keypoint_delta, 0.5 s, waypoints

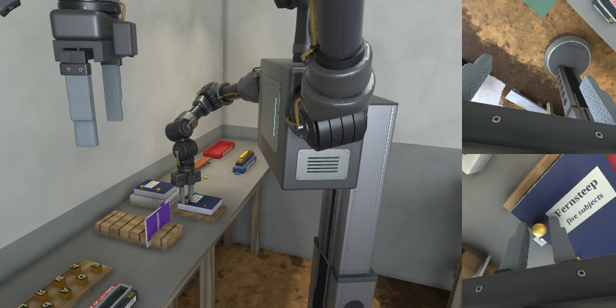R -168 603 1235, 0 100 0, 80 0 60, 25. L -153 95 401, 0 100 0, -8 0 100, 110. Base. Camera 668, 0 31 95, 100 -2 0

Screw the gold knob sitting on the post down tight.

R500500500511500515489500485 L500500500 B500500500
